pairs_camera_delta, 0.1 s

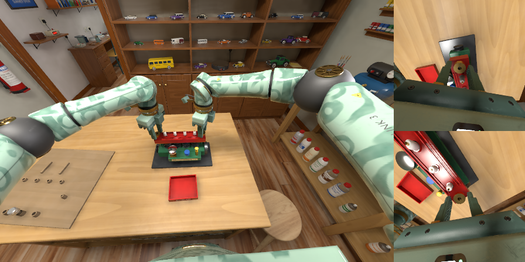R 24 1 582, 0 70 72, 37 -67 65, 37. L -175 9 577, 0 70 72, 37 -67 65, 37. Base. Camera 592, 0 -70 -72

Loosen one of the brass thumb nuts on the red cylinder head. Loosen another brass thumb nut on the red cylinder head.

R: position x=-1 y=+0 z=+1 rotation rx=-0.1 ry=-2.2 rz=-1.8 grip=+5 | L: position x=+0 y=-1 z=+0 rotation rx=+0.1 ry=-2.0 rz=-2.1 grip=+5 | base forward=+0 left=+0 turn_left=+0.0
